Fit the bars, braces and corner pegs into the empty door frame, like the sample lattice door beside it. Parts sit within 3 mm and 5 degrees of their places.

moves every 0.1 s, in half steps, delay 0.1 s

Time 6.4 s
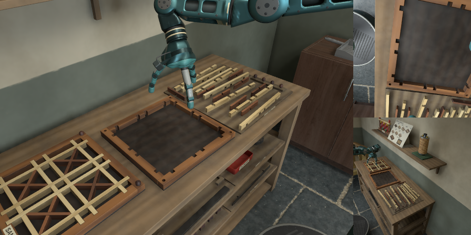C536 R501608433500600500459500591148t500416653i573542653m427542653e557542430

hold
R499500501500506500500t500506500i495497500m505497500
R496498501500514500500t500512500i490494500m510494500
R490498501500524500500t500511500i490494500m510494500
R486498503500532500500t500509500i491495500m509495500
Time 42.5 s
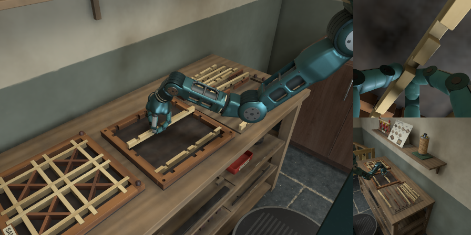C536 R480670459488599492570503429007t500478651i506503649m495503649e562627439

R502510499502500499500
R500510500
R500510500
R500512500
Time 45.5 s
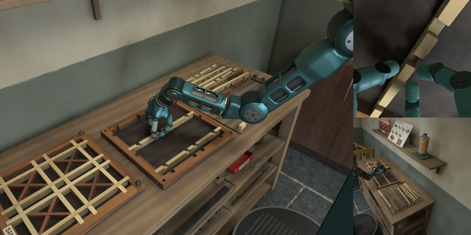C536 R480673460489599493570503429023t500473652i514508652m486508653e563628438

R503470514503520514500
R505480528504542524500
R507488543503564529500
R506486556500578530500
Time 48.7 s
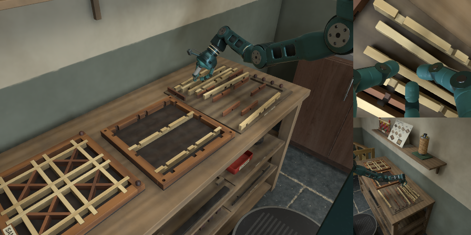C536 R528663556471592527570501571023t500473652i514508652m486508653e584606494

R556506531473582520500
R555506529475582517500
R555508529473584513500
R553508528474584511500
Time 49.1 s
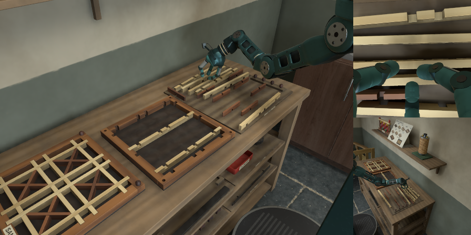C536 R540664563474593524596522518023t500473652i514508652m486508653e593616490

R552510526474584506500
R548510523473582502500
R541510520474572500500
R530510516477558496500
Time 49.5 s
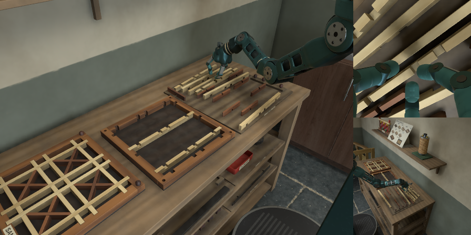C536 R551666568483597518587523457023t500473652i514508652m486508653e596620487

R520508511480540493500
R514506507484526493500
R506504504491514495500
R502502499
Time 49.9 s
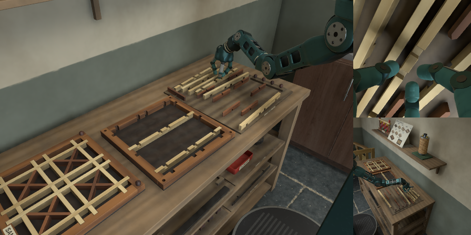C536 R555668570490599509573513433023t500473652i514508652m486508653e595616490

hold
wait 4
R499500498
hold
hold
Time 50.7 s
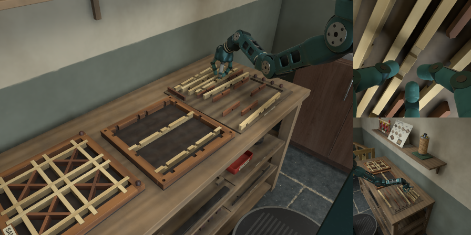C536 R555668570491599508572512432023t500473652i514508652m486508653e594616491

hold
R501508502504500498500
R503514501507502497500
R502514499507502497500
R502510499506500498500
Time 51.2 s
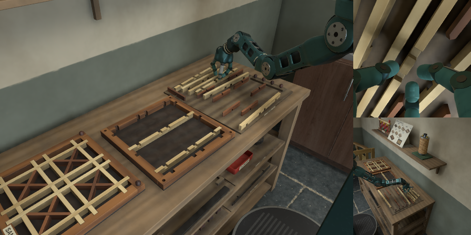C536 R555669570492599511572513432023t500473652i514508652m486508653e594617489

R502504499504500498500
R500502500
hold
hold
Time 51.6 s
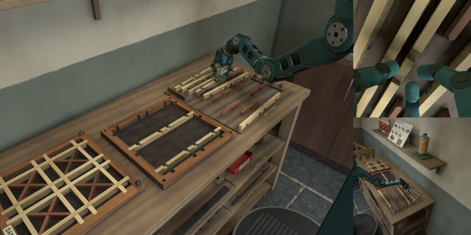C536 R556670570494599514572514432023t500473652i514508652m486508653e594619488

R502502499
R502506499
R502510499
R500514500
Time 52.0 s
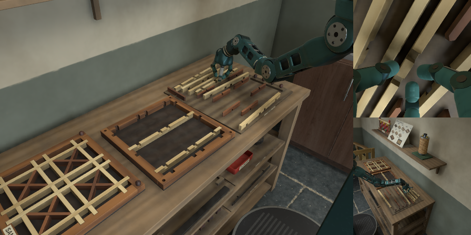C536 R556671570494599514572514432023t500473652i514508652m486508653e594619488

R500512500
R500508500
R503502497
R507500495
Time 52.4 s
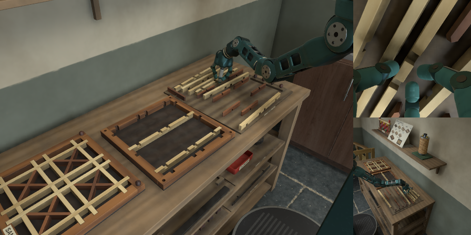C536 R556673570494599514572514432023t500473652i514508652m486508653e594619488

R508500493
R506500493
R503498497
R498494501t500501500
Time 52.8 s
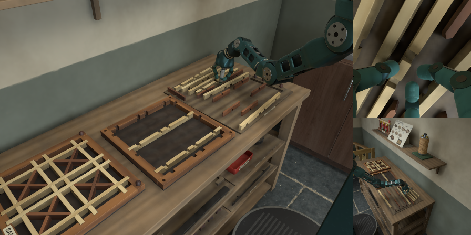C536 R557673569493599514572514432023t500472652i514508652m486508653e595621486

R497484503
R498476501
R500480500
Rt500499500
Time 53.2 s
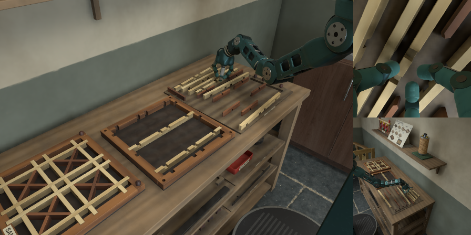C536 R557670569494599514572514432022t500473652i514508652m486508653e595620487

hold
hold
R495496504496500502500
R492492507493500503500
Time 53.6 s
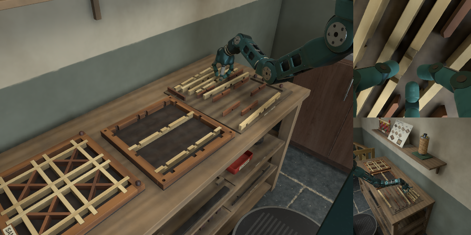C536 R557670569494599514572514432023t500472652i514508652m486508653e595620487

R495492509493500503500
R498496505494500502500
R499498503496500502500
hold
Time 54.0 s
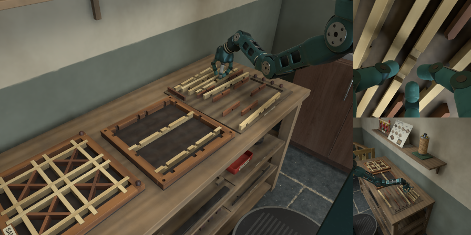C536 R556668570492599509572512432023t500472652i514508652m486508653e594616490

hold
hold
R501506497504500498500
R502512495507500497500
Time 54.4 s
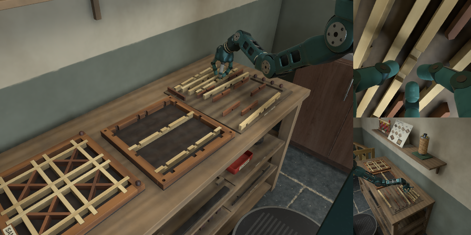C536 R556668570491599509572512431023t500472652i514508652m486508653e594616491

R501512493509500496500
R502510495
R502504499504500498500
hold
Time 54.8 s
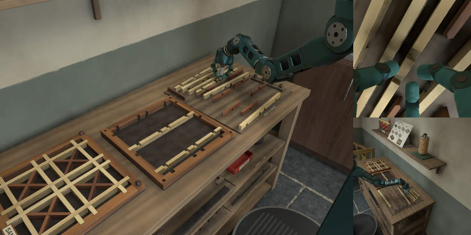C536 R556670569493599513572514432023t500472652i514508652m486508653e595619488

R500500500
hold
hold
R500502500
R500506500
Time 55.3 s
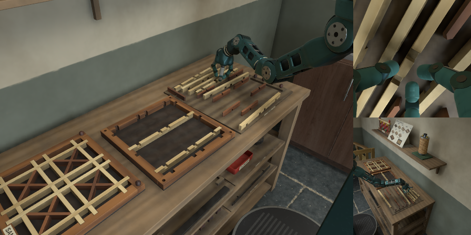C536 R556671569494599514572514432023t500472652i514508652m486508653e595620487

R500510500
R500514500
R500512500
R502508499
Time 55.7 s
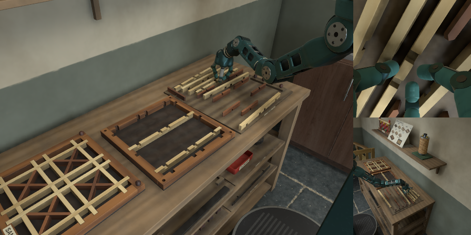C536 R556673569494599514572514432023t500472652i514508652m486508653e595620487

R503502497
R506500493
R508500493
R508500493
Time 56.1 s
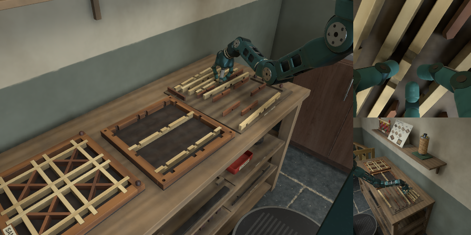C536 R557673569494599514572514432023t500472652i514508652m486508653e595621486

R503498497t500501500
R498494501t500502500
R497484503t500503500
R498478501t500501500
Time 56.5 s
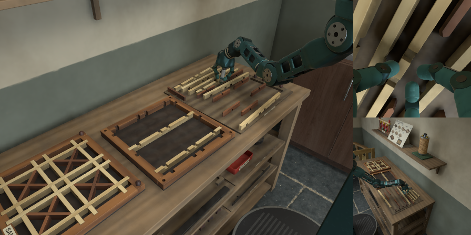C536 R558673568494599514572514432022t500473652i514508652m486508653e596622486

R500482500t500499500
R500492500
hold
hold
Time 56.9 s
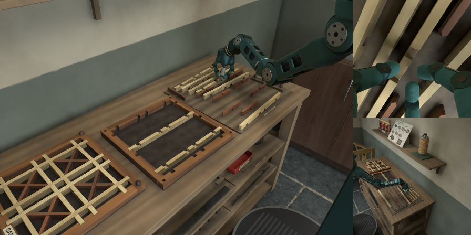C536 R558669568494599514572514432023t500473652i514508652m486508653e595621486

hold
R497496503496502502500
R494492507493502503500
R494492507491500504500
R496494506493500503500
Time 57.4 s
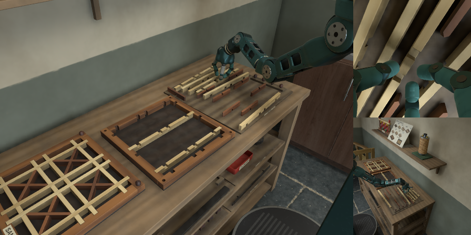C536 R557669569493599511571513431023t500473652i514508652m486508653e595619488

hold
hold
hold
R487490488502496499500
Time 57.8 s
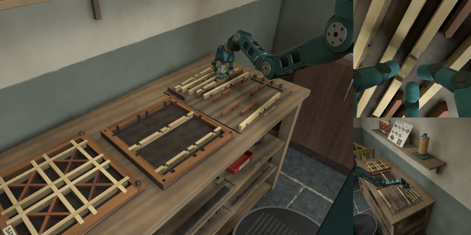C536 R556668570492599508571512431023t500473652i514508652m486508653e595617490

R470480475502490499500
R448476459503482497500
R433478448502478495500
R424484441502476495500
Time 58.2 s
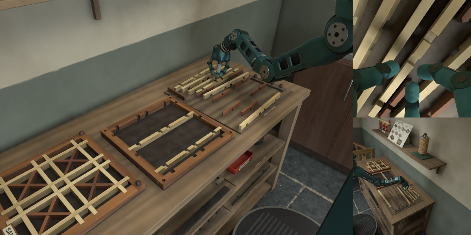C536 R549664564492599509577512438023t500473652i514508652m486508653e592619487

R420492438503474497500
R422500437505474496500
R423504439505474496500
R423512439505474496500
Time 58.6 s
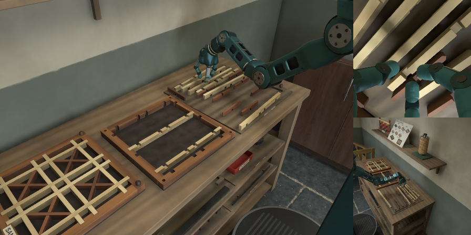C536 R533663551494599511588511453023t500473652i514508652m486508653e585621481

R426518442503474497500
R436522449504478498500
R449522460504484498500
R464522471502488499500
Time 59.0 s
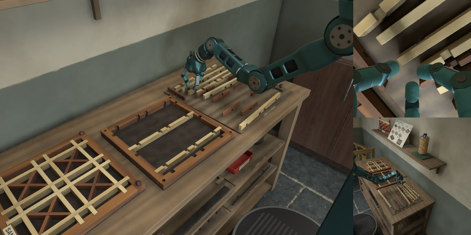C536 R518667539494599513595510469023t500473652i514508652m486508653e579622476

R480518482502492499500
R490512491
hold
hold
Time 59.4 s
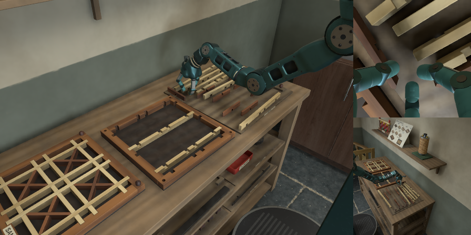C536 R514670536494599514596509474023t500473652i514508652m486508653e577623473

hold
R501518502
R501534502
R501534502
R499522503
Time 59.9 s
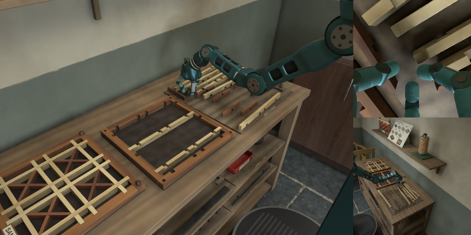C536 R514673536494599514596509474023t500473652i514508652m486508653e577623473

R498512501
R498506501
R496502502
R496500506
